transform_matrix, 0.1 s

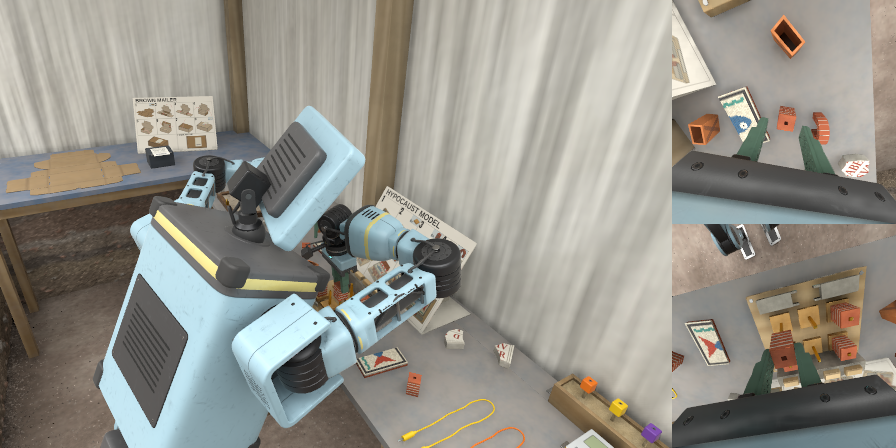R 398 14 987, 12 -2 -99, 19 98 0, 29. L 536 346 949, 1 0 -100, -75 66 -1, 44. Base. Camera -292 -731 1738, 58 65 -48, 76 -65 4
right matrix: -0.974 0.190 0.123 0.398 0.189 0.982 -0.021 0.014 -0.125 0.002 -0.992 0.987; gripper: 0.029
left matrix: -0.664 -0.747 0.005 0.536 -0.747 0.664 -0.003 0.346 -0.001 -0.006 -1.000 0.949; gripper: 0.044
base: 0.000 0.000 0.000

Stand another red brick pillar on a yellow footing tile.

right matrix: -0.974 0.191 0.123 0.398 0.190 0.982 -0.022 0.014 -0.125 0.002 -0.992 0.988; gripper: 0.022
left matrix: -0.624 -0.781 0.005 0.538 -0.781 0.624 -0.003 0.358 -0.001 -0.006 -1.000 0.942
